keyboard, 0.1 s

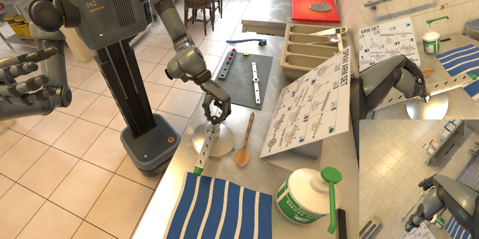R -268 180 310, 94 -11 32, 30 -18 -94, 96, tips 17 -13 122, 29 106 123, 6 107 125, -18 107 121. L 80 530 443, -11 91 -39, -95 2 30, 18, tips 17 -27 124, 25 -62 125, 6 -62 124, -14 -43 56. Base. Camera 1529, -7 76 64, 100 9 0

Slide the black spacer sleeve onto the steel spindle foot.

L> f11 x15
